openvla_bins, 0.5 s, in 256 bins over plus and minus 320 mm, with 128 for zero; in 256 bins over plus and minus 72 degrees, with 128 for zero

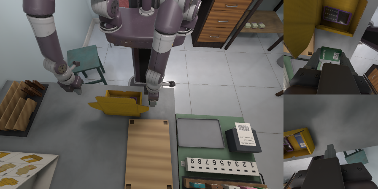R -339 -15 736, 1 45 89, -100 -7 4, 0. L 59 24 749, 2 46 89, 3 -89 46, 63. Base. Camera 799, -1 -45 -89

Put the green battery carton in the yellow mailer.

128 128 128 128 128 128 0 73 127 134 128 129 130 147 128 128 128
